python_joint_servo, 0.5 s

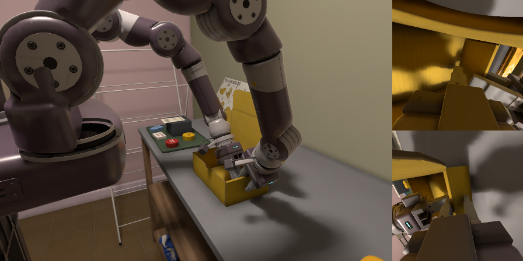R joints 9 37 62 61 73 40 -67, 473 -114 915, 18 59 -79, -8 -79 -61, 30. L joints -19 58 36 62 73 33 -52, 474 -80 886, 1 -56 -83, -8 -83 56, 0. Torso joints 842. Base. Camera 59 -542 1272, 47 82 -33, 86 -51 -3
right.servo_j([0.149, 0.641, 1.086, 1.059, 1.280, 0.690, -1.170])
right.gripper.move(0.030)
left.servo_j([-0.335, 1.006, 0.636, 1.077, 1.281, 0.582, -0.903])
left.gripper.move(0.000)
torso.move(0.842)
base.move(0.000, 0.000, 0.000)

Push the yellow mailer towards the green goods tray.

right.servo_j([0.033, 0.636, 0.894, 1.220, 0.972, 0.497, -0.799])
left.servo_j([-0.249, 0.815, 0.421, 1.415, 0.575, 0.488, -0.361])
torso.move(0.844)
